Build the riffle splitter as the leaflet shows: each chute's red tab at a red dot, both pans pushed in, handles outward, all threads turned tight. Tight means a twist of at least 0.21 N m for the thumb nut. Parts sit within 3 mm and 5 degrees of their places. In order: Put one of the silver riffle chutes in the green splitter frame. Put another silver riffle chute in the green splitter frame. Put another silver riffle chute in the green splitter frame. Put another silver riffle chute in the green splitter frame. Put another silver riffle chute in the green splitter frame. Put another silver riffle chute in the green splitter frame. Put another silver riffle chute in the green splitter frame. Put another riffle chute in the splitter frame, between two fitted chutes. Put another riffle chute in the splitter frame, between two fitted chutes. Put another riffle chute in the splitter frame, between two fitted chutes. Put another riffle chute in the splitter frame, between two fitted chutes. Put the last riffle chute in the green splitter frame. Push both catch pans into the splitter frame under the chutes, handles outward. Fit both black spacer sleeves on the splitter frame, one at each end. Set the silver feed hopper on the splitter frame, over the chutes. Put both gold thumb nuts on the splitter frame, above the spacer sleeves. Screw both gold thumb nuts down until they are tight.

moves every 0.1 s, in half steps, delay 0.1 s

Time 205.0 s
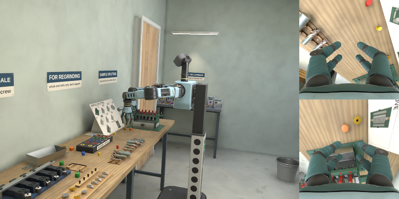C508 R465615829500600500412500547035t519474631i519526631m481526631r481474631e527557876 L458618755501600500438500578037t518526631i519473631m481474631r481526631e507548699

L413524400499470503500
L413524400499470503500
L422522411498474501500e482502520
L439518427498478501500
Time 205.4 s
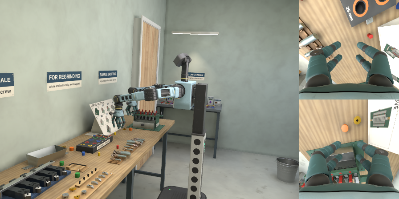C508 R465615829500600500412500547035t519474631i519526631m481526631r481474631e527557876 L443623738501600501425500566037t518526631i519473631m481474631r481526631e507550698

L457510451499484503500
L478504474
hold
L502498499498500501500
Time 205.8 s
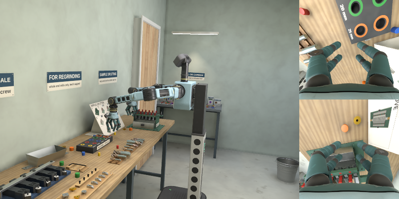C508 R465615829500600500412500547035t519474631i519526631m481526631r481474631e527558876 L435625729500600501419500559037t518526631i519473631m481474631r481526631e505551701

hold
hold
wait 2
L502498503
R505500504 L503498505
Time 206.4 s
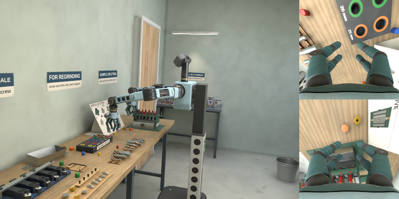C508 R465615830500600500412500547035t519474631i519526631m481526631r481474631e527558876 L435625729500600500420500559037t518526631i519473631m481474631r481526631e505551701

hold
hold
hold
hold
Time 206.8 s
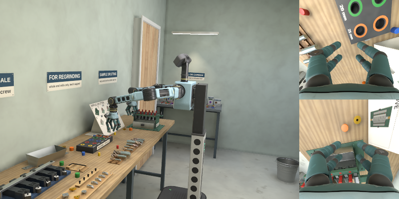C508 R465615830500600500412500547035t519474631i519526631m481526631r481474631e527558876 L435625730500600500420500559037t518526631i519473631m481474631r481526631e504551701

Rt500496501i500504501m500504501r500496501
Rt500479502i500521502m500522502r500478502
Rt500455497i500543497m500545497r500457497
Rt500446486i500557485m500557485r500443485
Rt500455481i500550480m500549480r500450480
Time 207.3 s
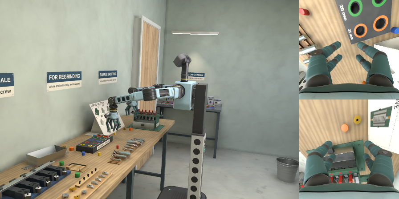C508 R465615830500600500412500547095t519442632i519553633m481554633r481447633e527558876 L435625730500600500420500559037t518526631i519473631m481474631r481526631e504551701

Rt500473483i500532482m500530482r500468482
Rm500514489
Ri500505495r500495495
hold
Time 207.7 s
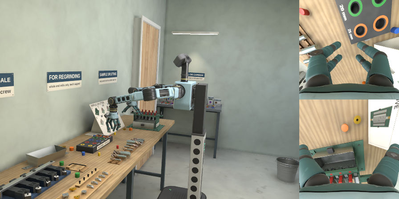C508 R465615830500600500412500547111t519406613i519594614m481591615r481406614e527558876 L435625730500600500420500559037t518526631i519473631m481474631r481526631e504551701

B500501500
B500505500
B500510500
B500516500
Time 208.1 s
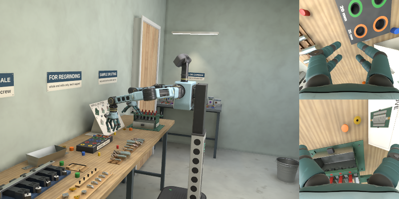C508 R465615829500600500412500547111t519406613i519593614m481591616r481407614e526558875 L435625729500600500420500559037t518526631i519473631m481474631r481526631e504551701

R502498496 L502500496 B500521500
B499526500
B499530501
B499535501
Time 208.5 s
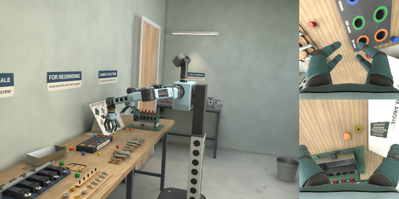C508 R462615819500600500412500547111t519406613i519593614m481591616r481407614e524558867 L432625720500600500420500559037t518526631i519473631m481474631r481526631e502551692

B500540500
B500544500
B500548500
B499551501
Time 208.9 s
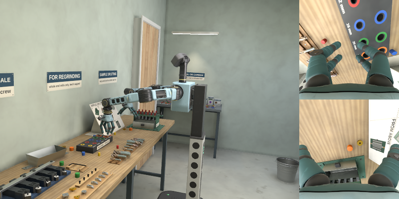C508 R456615800500600500412500547111t519406613i519593614m481591616r481407614e518558846 L427625700500600500419500559037t518526631i519473631m481474631r481526631e496551671

B499554501
B499556501
B499559500
B499561500
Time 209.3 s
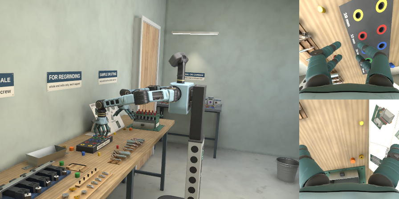C508 R450615776500600500411500547111t519406613i519593614m481591616r481407614e511558823 L420625676500600500419500559037t518526631i519473631m481474631r481526631e489551648

B499562501
L503498501 B499563501
B499564501
B499564500
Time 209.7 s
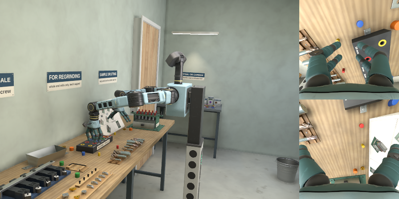C508 R443615753500600500411500546111t519406613i519593614m481591616r481407614e505558803 L414625653500600500419500559037t518526631i519473631m481474631r481526631e484551628

B499563500
B499563501
B499561501
B500559500
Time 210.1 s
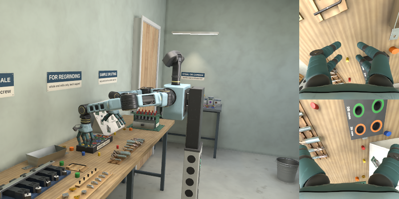C508 R435615727500600500411500546111t519406613i519593614m481591616r481407614e497558777 L406625627500600500419500559037t518526631i519473631m481474631r481526631e476550602

B500557500
B499555501
B499552501
B499548500
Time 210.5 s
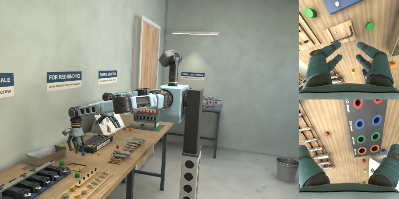C508 R428615700500600500411500546111t519406613i519593614m481591616r481407614e489558747 L399625600500600500419500559037t518526631i519473631m481474631r481526631e468550572

B499545500
B499541501
B500536501
B500531500
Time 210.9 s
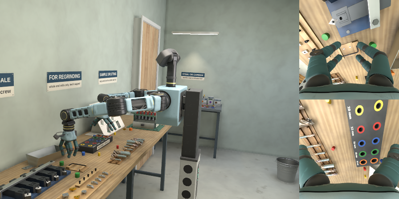C508 R423615683500600500411500546111t519405613i519593614m481591616r481407614e484558730 L394625583500600500419500559037t518526631i519473631m481474631r481526631e463550555

B500527500
B500522500
B500517500
B499511500
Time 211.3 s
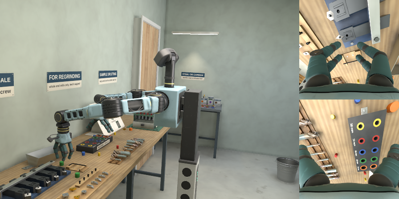C508 R420615674500600500411500546111t519405613i519593614m481591616r481407614e482558722 L391625574500600500419500559037t518526631i519473631m481474631r481526631e461550547

B499506500
B501504500
B506509500
B512518500
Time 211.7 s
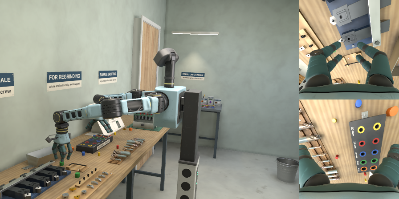C508 R420615672500600500411500546111t519405613i519593614m481591616r481407614e481558719 L391624572500600500419500559037t518526631i519473631m481474631r481526631e460550544

B518528500
B523536500
B527544501
B531549501
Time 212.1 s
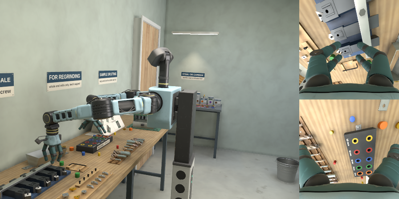C508 R408615662500600500411500546111t519405613i519593614m481591616r481407614e471558710 L379625562500600500419500559037t518526631i519473631m481474631r481526631e450551536

B534553500
B535556500
B535557500
B535556500
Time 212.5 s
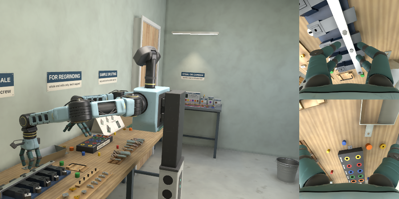C508 R387615643500600500411500546111t519405613i519593614m481591616r481407614e451558693 L358625543500600500419500558037t518526631i519473631m481474631r481526631e430551518

B534554501
B531550501
B527543500
B523536500
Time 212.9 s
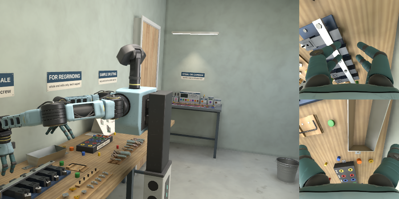C508 R365615623500600500411500546111t519405613i519593614m481591616r481407614e426558671 L336625523500600501419500558037t518526631i519473631m481474631r481526631e406550496

B518528500
B512519500
B505509500
hold
